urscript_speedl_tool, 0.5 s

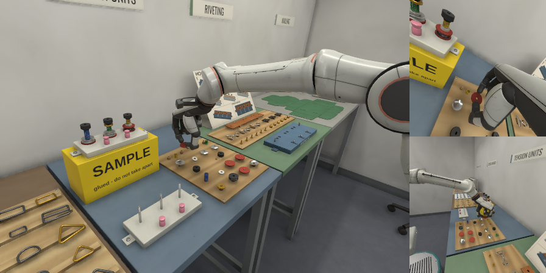R -54 381 734, 0 100 1, -58 -1 82, 16, tips 24 39 155, 25 89 157, 9 63 90, -14 59 80, -31 59 73. Camera 441, 2 42 91, 100 -5 0

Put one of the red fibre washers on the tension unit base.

speedl(in_tool([0.130, -0.182, -0.008, 0.00, 0.01, -0.28]), a=5)
rq_move(253)
set_thumb([0.000, 0.000, 0.000])
set_index([0.000, 0.000, 0.000])
set_middle([0.000, 0.001, -0.002])
set_ring([0.001, 0.003, -0.002])
set_little([0.000, 0.000, 0.000])
